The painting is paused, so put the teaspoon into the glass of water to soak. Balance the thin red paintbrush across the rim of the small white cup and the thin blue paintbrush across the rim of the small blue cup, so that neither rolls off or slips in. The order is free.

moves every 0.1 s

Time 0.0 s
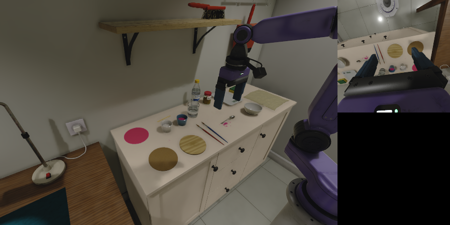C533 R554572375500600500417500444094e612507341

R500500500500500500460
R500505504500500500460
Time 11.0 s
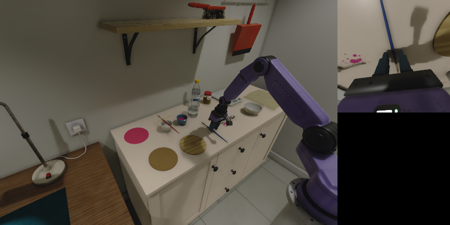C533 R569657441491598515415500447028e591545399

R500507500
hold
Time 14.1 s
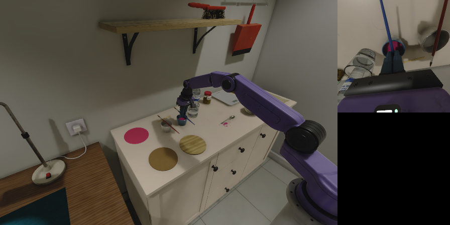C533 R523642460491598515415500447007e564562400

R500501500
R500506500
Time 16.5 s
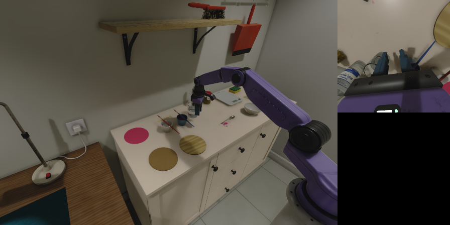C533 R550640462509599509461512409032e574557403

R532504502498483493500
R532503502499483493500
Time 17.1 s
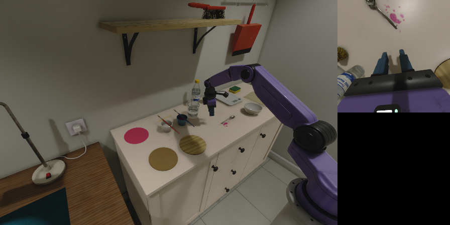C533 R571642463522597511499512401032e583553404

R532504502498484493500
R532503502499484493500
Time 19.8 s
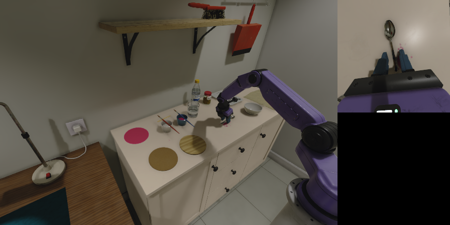C533 R597658466535591524557500418032e594559407

hold
hold
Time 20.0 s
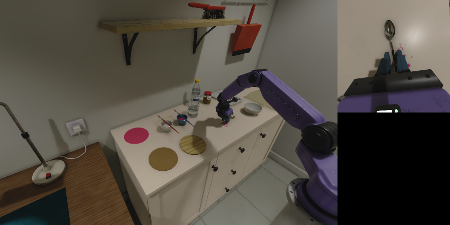C533 R597658466535591524557500418007e594559407

hold
hold
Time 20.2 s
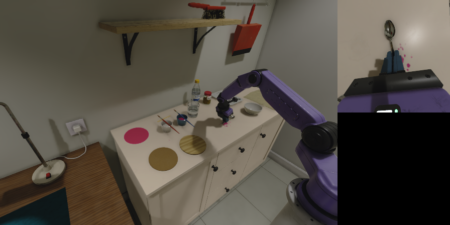C533 R597658466535591524557500418007e594559407

R500500500500500500497
R500500500500500500504
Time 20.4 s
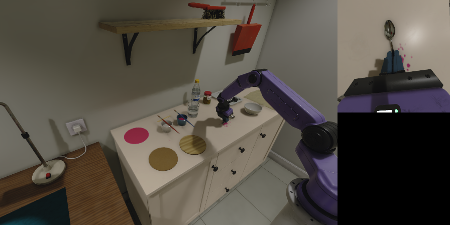C533 R597658466535591524557500418007e594559407

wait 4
R499491500500501501500
R498482500500502503500
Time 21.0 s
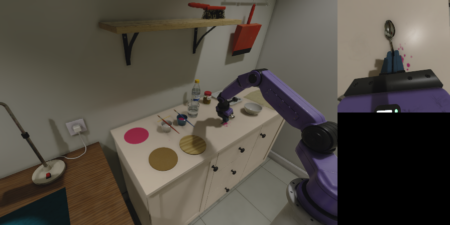C533 R597657466534591524557500418007e594558407

R496476500499505508500
R493474501498508512500
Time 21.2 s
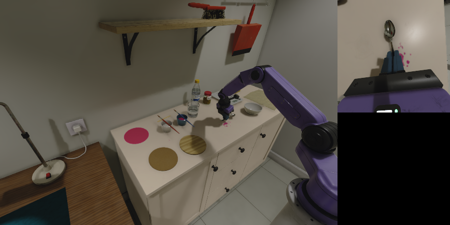C533 R596652466530593522554503416007e596554406

R488473503497509514500
R482474504497510514500
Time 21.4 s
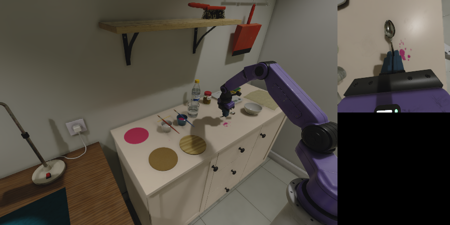C533 R594646467521596519547506412007e598550405

R478476506498510514500
R474479507498510515500
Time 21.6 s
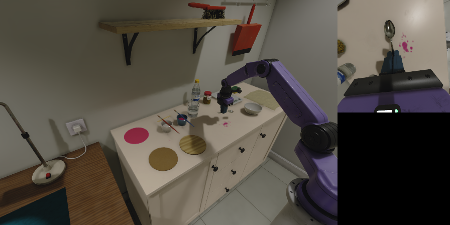C533 R589640468512598515540509409007e598548405

R471480509497510515500
R469481510497510515500
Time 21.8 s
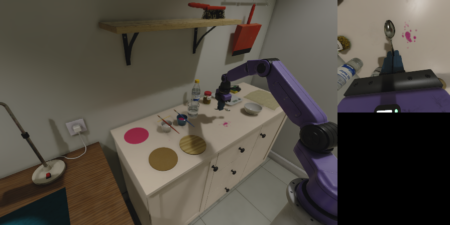C533 R583636470502599513531511406007e598548405

R468481510498510515500
R469481510498510515500
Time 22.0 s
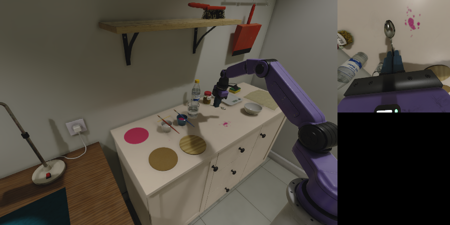C533 R576632472492599511522513403007e598549406

R468481510498510515500
R469481511497510515500
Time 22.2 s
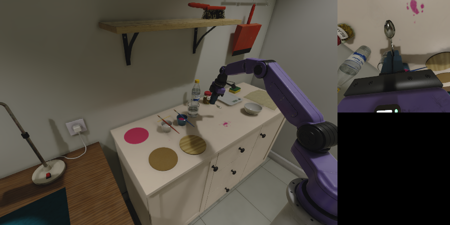C533 R569627474481598511513513402007e597550407

R468480511497510515500
R469480511498510514500
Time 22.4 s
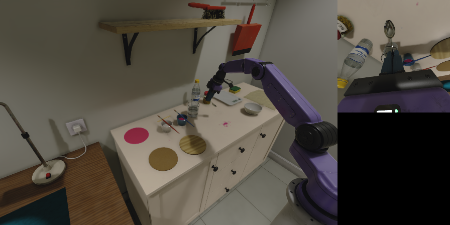C533 R562623477471595510504512401007e595553408

R469480511498510515500
R469480511498510515500
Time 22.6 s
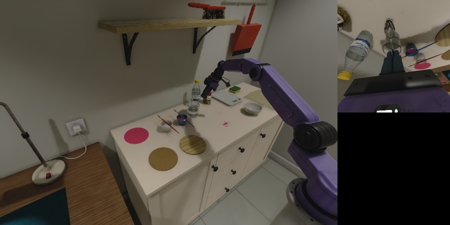C533 R555618479461592511495510401007e594554409

R469480511498510515500
R469481511498510515500
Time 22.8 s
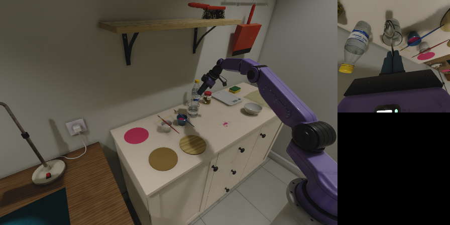C533 R548614481452587513487507401007e593557409

R475487510497510514500
R480494508498509512500
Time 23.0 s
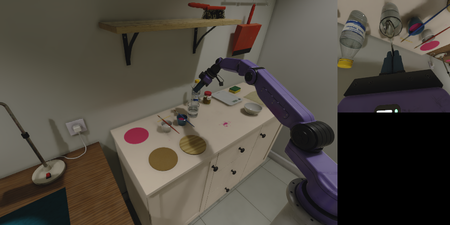C533 R542611484444581515479503402007e591559410

R489503505499506508500
R495508502500503504500
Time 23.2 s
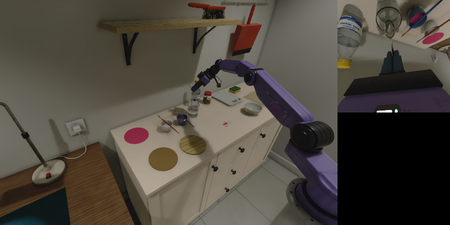C533 R539611485439578517474501404007e591560410

R499507500500501502500
hold
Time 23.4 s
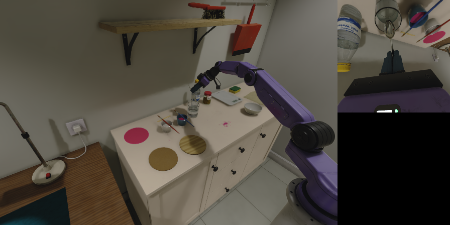C533 R538613485438577518473500404007e591560410

hold
hold
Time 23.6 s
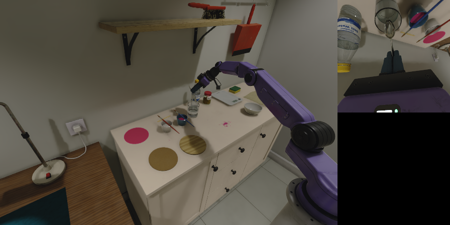C533 R539613485438577518473500404007e592560410

R499509501499500499500
R499519501499500498500
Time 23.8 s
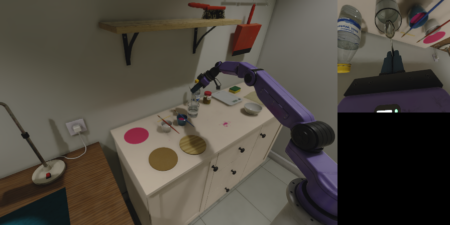C533 R538614485439577517473500404007e591561411

R499528501500500497500
R499534501500500498500
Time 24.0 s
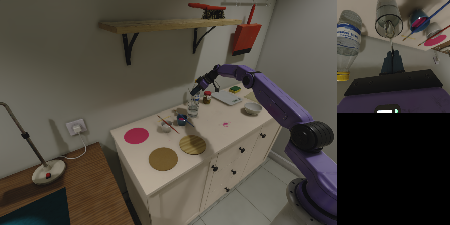C533 R538620485440578517473500404007e590564411

R499535500e499523503
R500532500e501522503
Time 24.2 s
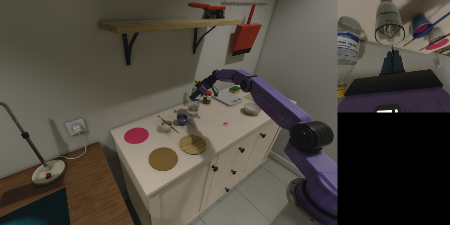C533 R538628485441579517473500404007e590569412

R500523500
R500515500
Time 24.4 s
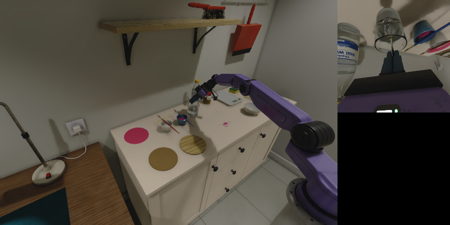C533 R538634485441579517473500404007e590573413

R500511500
R500509500500500500512
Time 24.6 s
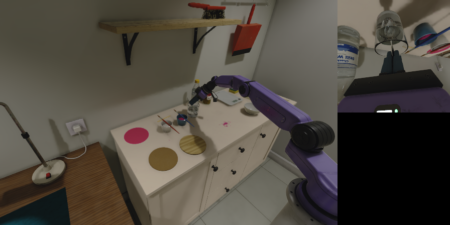C533 R538636485441579517473500404007e590575413

R500505500
hold
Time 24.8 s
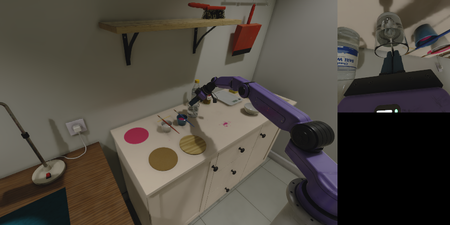C533 R538637485440579517473500404007e590576413

R501501500
hold
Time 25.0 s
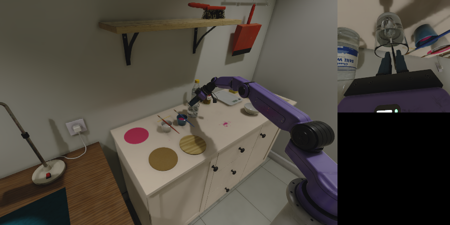C533 R538638485441579517473500404019e590576413

hold
hold
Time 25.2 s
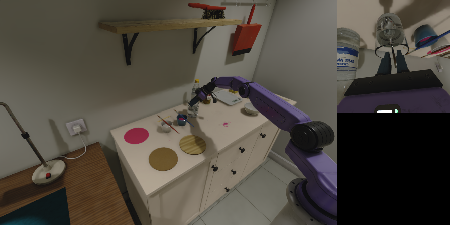C533 R538638485441579517473500404019e590576413

hold
R502491499
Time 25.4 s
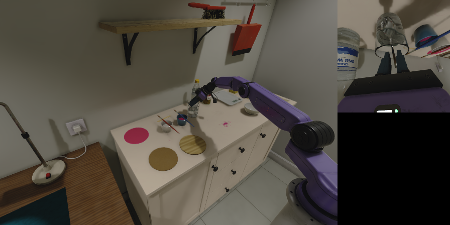C533 R538638485441579517473500404019e590576413

R506482498500500500540
R511471494500500500540
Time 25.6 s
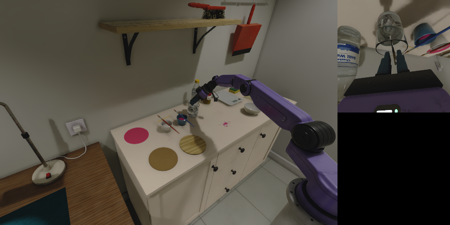C533 R539634485441579517473500404019e591572412

R513465488500500500540
R516465482500500500540
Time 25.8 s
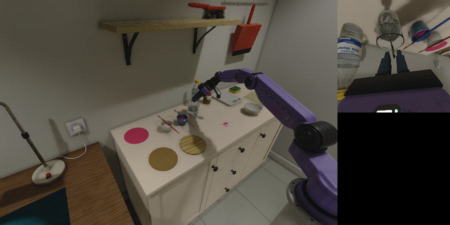C533 R542626482441579517472500404019e594562411

R515471478500500500540
R512480481499500500540
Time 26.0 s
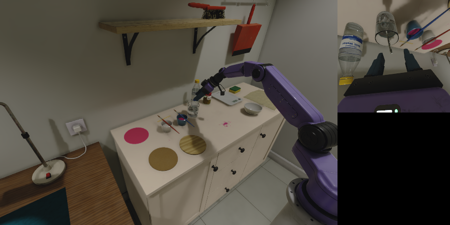C533 R546619478441578518472500404059e597552407

R507488487499499500535
R503495493
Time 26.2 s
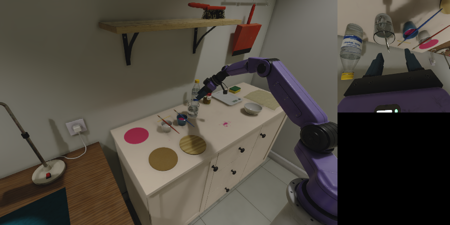C533 R548617475441579517473500404059e599548405

R501499498500500500500
R500500500
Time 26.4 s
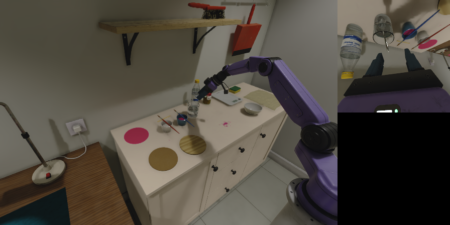C533 R548616474441579517473500404059e599547404

R500500500
hold
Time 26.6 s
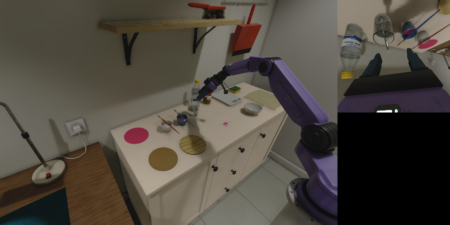C533 R548616474441579517473500404085e599547404

hold
hold
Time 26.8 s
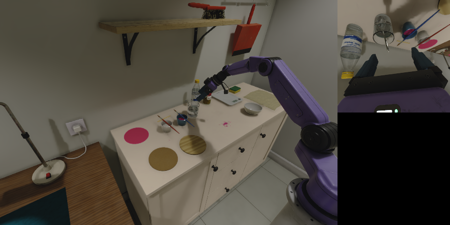C533 R548616474441579517473500404094e599547404

hold
hold
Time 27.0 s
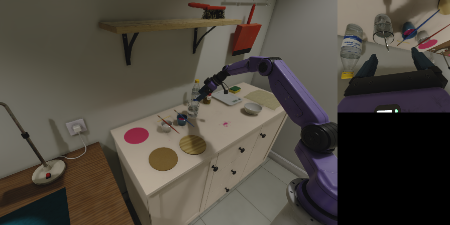C533 R548616474441579517473500404094e599547404

hold
hold
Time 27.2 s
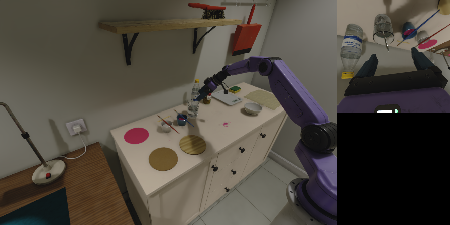C533 R548616474441579517473500404094e599547404

hold
hold
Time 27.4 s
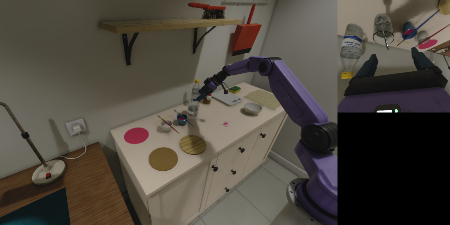C533 R548616474441579517473500404094e599547404

hold
hold
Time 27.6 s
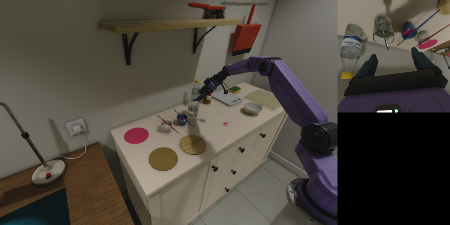C533 R548616474441579517473500404094e599547404

hold
hold
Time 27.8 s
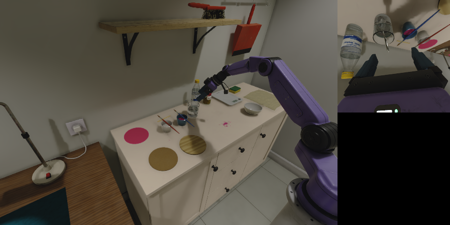C533 R548616474441579517473500404094e599547404

hold
hold
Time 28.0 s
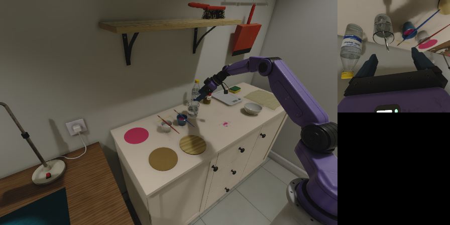C533 R548616474441579517473500404094e599547404

done
